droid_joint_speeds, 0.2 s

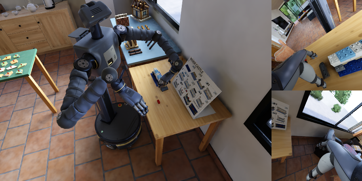R joints 63 68 -30 123 72 -99 42, 470 -318 420, 0 0 -100, 100 0 0, 96, tips 15 -12 123, 21 106 124, 4 106 125, -13 107 122, -28 104 102. L joints 65 46 -91 79 115 -76 -108, 452 232 66, -1 0 -100, 66 75 -1, 92, tips 15 7 125, 24 -100 126, 6 -100 125, -10 -40 66, -22 -39 60. Torso joints 705. Base. Camera 738 -739 1075, -35 58 -73, 90 44 -8

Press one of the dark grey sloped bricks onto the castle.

[0.00, -0.01, -0.01, 0.00, -0.01, -0.01, 0.00, 0.00, 0.000, 0.000, 0.000, 0.000, 0.000, 0.000, 0.000, 0.000, 0.000, 0.000, 0.000, 0.000, 0.000, 0.000, 0.000, -0.01, 0.00, 0.00, -0.02, 0.00, 0.00, -0.02, 0.05, 0.000, 0.000, 0.000, 0.000, 0.000, 0.000, 0.000, 0.000, 0.000, 0.000, 0.000, 0.000, 0.000, 0.000, 0.000, 0.000, 0.000, 0.000, 0.00]
